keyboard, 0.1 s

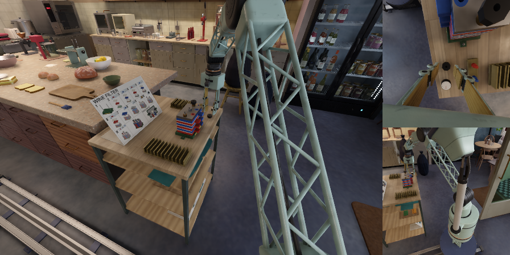R 124 550 933, 0 100 0, -79 0 62, 51. Base. Head -16 37. Camera 1465, 0 60 80, 100 0 0

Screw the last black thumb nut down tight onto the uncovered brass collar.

> f9
